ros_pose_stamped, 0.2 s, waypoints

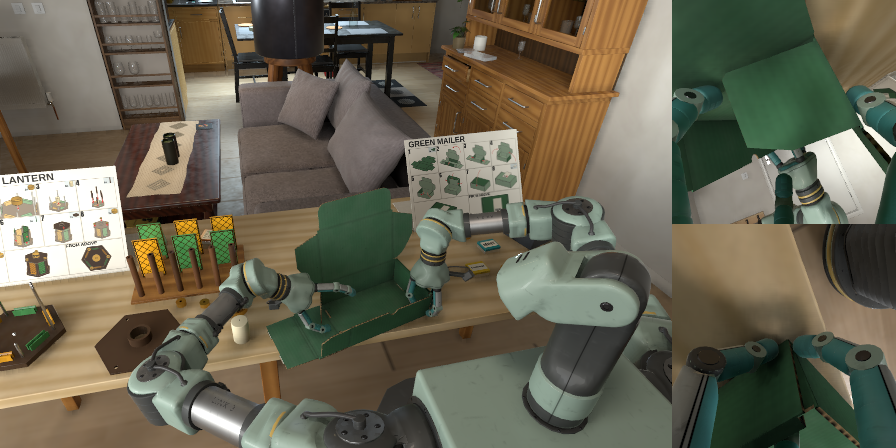R 514 -95 821, -6 1 -100, -58 81 5, 13, tips 0 -14 145, 17 8 144, -6 9 144. L 545 142 859, 14 -80 -58, 98 19 -3, 111, tips 0 64 147, 55 -32 147, -55 -32 147. Base. Camera -199 310 1605, 81 -19 -56, -22 -98 1
right_pose: {position: {x: 0.5138, y: -0.0947, z: 0.8212}, orientation: {x: 0.307, y: -0.951, z: -0.017, w: 0.029}}
right_gripper: {position: 0.0129}
right_thumb: {thumb_x: 0.0000, thumb_y: -0.0142, thumb_z: 0.1449}
right_index: {index_x: 0.0166, index_y: 0.0080, index_z: 0.1444}
right_middle: {middle_x: -0.0065, middle_y: 0.0086, middle_z: 0.1441}
left_pose: {position: {x: 0.5447, y: 0.1423, z: 0.8592}, orientation: {x: 0.559, y: 0.690, z: -0.301, w: 0.346}}
left_gripper: {position: 0.1111}
left_thumb: {thumb_x: 0.0000, thumb_y: 0.0637, thumb_z: 0.1468}
left_index: {index_x: 0.0551, index_y: -0.0317, index_z: 0.1466}
left_middle: {middle_x: -0.0549, middle_y: -0.0318, middle_z: 0.1467}
base: {forward: 0.0000, left: 0.0000, turn_left: 0.000}

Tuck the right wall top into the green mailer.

right_pose: {position: {x: 0.5164, y: -0.0947, z: 0.8211}, orientation: {x: 0.306, y: -0.948, z: -0.023, w: 0.084}}
right_gripper: {position: 0.0000}
right_thumb: {thumb_x: 0.0000, thumb_y: -0.0140, thumb_z: 0.1449}
right_index: {index_x: 0.0115, index_y: 0.0064, index_z: 0.1419}
right_middle: {middle_x: -0.0062, middle_y: 0.0065, middle_z: 0.1435}
left_pose: {position: {x: 0.5438, y: 0.1407, z: 0.8480}, orientation: {x: 0.563, y: 0.684, z: -0.300, w: 0.354}}
left_gripper: {position: 0.1271}
left_thumb: {thumb_x: 0.0000, thumb_y: 0.0590, thumb_z: 0.1469}
left_index: {index_x: 0.0858, index_y: -0.0346, index_z: 0.1385}
left_middle: {middle_x: -0.0552, middle_y: -0.0319, middle_z: 0.1466}
base: {forward: 0.0001, left: 0.0000, turn_left: 0.001}
